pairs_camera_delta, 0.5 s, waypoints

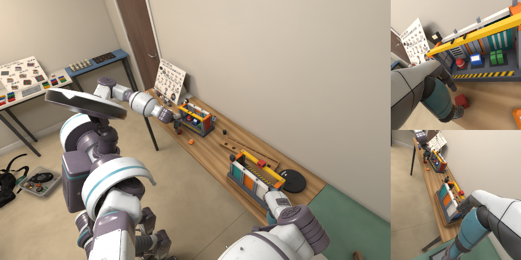R 259 304 694, 11 72 68, 13 -69 71, 119, tips 21 -14 152, 30 130 154, 6 130 154. L -126 -15 1513, 10 70 71, -16 71 -68, 25, tips 21 -26 153, 22 -90 154, 9 -54 92. Camera 1065, -11 -72 -68

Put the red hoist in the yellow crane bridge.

R: position x=+0 y=+0 z=+0 thumb thumb_x=+0 thumb_y=+0 thumb_z=+0 index index_x=+0 index_y=+0 index_z=+0 middle middle_x=+0 middle_y=+0 middle_z=+0 | L: position x=+3 y=+18 z=+18 rotation rx=+0.0 ry=+0.0 rz=+0.1 grip=-1 thumb thumb_x=+0 thumb_y=+0 thumb_z=+0 index index_x=+0 index_y=+0 index_z=+0 middle middle_x=+0 middle_y=+0 middle_z=-1
